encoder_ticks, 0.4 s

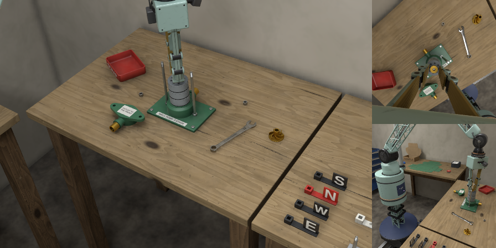R joints -1 41 93 0 47 -135, 860 10 158, 0 0 -100, -69 -72 0, 35. Torso joints 145. Camera -50 -753 997, 58 48 -66, 58 -81 -8
2039,2510,3103,2045,2579,511,35,145

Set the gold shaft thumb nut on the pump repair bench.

2040,2511,3102,2046,2580,942,35,145
